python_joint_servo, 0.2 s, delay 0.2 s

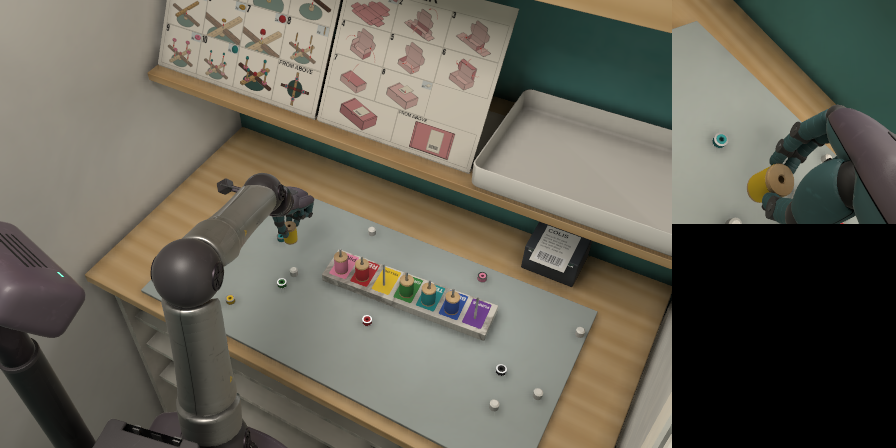R joints -14 15 -8 100 -8 29 16, 578 62 131, 0 1 -100, 100 -6 0, 23, tips 15 27 124, 24 64 125, 7 65 125, -9 41 57, -21 40 52. Torso joints 589. Base. Camera -416 -421 1277, 65 24 -72, 31 -95 -4
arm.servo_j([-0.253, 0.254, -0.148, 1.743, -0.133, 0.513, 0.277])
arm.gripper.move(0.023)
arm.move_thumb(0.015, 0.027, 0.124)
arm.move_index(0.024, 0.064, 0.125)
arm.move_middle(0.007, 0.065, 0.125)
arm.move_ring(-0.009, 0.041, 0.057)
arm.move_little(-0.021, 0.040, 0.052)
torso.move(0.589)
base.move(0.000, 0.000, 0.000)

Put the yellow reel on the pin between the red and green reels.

arm.servo_j([0.030, 0.188, -0.132, 1.723, 0.103, 0.591, -0.107])
arm.gripper.move(0.008)
arm.move_thumb(0.016, 0.040, 0.121)
arm.move_index(0.023, 0.058, 0.123)
arm.move_middle(0.006, 0.059, 0.123)
arm.move_ring(-0.010, 0.041, 0.057)
arm.move_little(-0.021, 0.041, 0.051)
